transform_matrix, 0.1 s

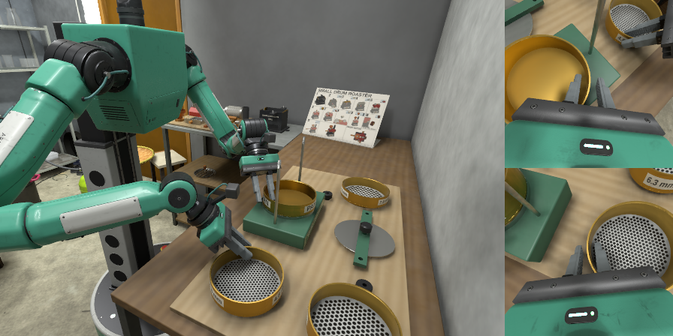R 502 -348 46, 64 19 -75, 29 -96 0, 22. L 517 -181 92, 31 -59 -74, -89 -45 -1, 28. Base. Camera 610 -815 467, -19 89 -41, 98 22 3
right matrix: 0.715 0.291 0.636 0.502 0.217 -0.957 0.195 -0.348 0.665 -0.001 -0.747 0.046; gripper: 0.022
left matrix: 0.329 -0.891 0.312 0.517 -0.666 -0.454 -0.592 -0.181 0.669 -0.013 -0.743 0.092; gripper: 0.028
base: 0.000 0.000 0.000

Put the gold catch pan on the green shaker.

right matrix: 0.715 0.291 0.636 0.502 0.216 -0.957 0.195 -0.348 0.665 -0.002 -0.747 0.046; gripper: 0.000
left matrix: 0.327 -0.891 0.315 0.517 -0.668 -0.453 -0.591 -0.181 0.669 -0.017 -0.743 0.092; gripper: 0.036
